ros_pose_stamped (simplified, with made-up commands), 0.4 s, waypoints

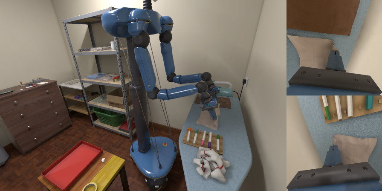R 545 -128 959, 44 0 -90, -90 1 -44, 2. L 548 121 959, 44 0 -90, 90 0 44, 2. Base. Camera 526 -964 1476, -48 78 -41, 86 50 -8
right_pose: {position: {x: 0.5451, y: -0.1281, z: 0.9594}, orientation: {x: -0.686, y: 0.691, z: -0.162, w: 0.160}}
right_gripper: {position: 0.0021}
left_pose: {position: {x: 0.5479, y: 0.1212, z: 0.9592}, orientation: {x: 0.688, y: 0.689, z: 0.161, w: 0.162}}
left_gripper: {position: 0.0019}
base: {forward: 0.0000, left: 0.0000, turn_left: 0.000}

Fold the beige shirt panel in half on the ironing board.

right_pose: {position: {x: 0.5400, y: -0.1282, z: 0.9590}, orientation: {x: -0.684, y: 0.689, z: -0.169, w: 0.170}}
right_gripper: {position: 0.0055}
left_pose: {position: {x: 0.5427, y: 0.1212, z: 0.9587}, orientation: {x: 0.686, y: 0.687, z: 0.171, w: 0.169}}
left_gripper: {position: 0.0053}
base: {forward: 0.0001, left: 0.0000, turn_left: 0.000}
